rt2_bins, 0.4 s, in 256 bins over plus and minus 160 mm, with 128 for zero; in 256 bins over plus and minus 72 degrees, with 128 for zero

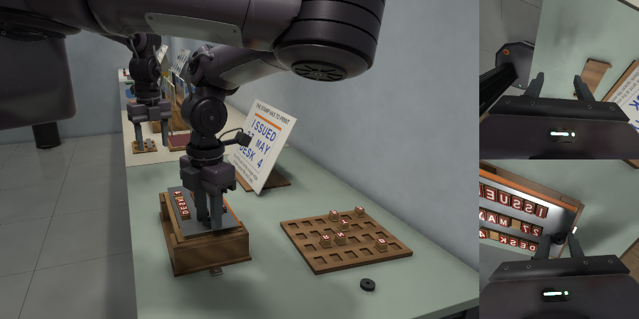R 307 -187 854, 0 0 -100, 0 -100 0, 34. L 413 198 892, 0 0 -100, 98 -19 0, 60. Base. Camera -52 -665 1203, 64 69 -36, 73 -68 -1

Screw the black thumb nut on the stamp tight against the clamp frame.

0 128 128 128 128 128 211 176 128 128 128 128 128 128 116 128 128 128
